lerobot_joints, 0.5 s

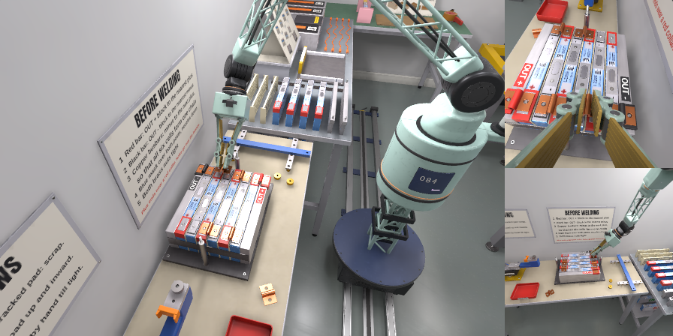R joints 87 50 105 68 47 35, 301 -763 165, 68 0 -73, 0 -100 0, 12. Torso joints 224. Camera 1043 -472 904, -70 -17 -70, -24 97 0
{"j1.pos": 87.0, "j2.pos": 49.7, "j3.pos": 105.3, "j4.pos": 68.1, "j5.pos": 47.5, "j6.pos": 35.0, "grip.pos": 7, "t1.pos": 224.0}

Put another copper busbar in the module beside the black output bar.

{"j1.pos": 86.9, "j2.pos": 50.2, "j3.pos": 105.2, "j4.pos": 68.3, "j5.pos": 47.2, "j6.pos": 34.6, "grip.pos": 0, "t1.pos": 224.0}
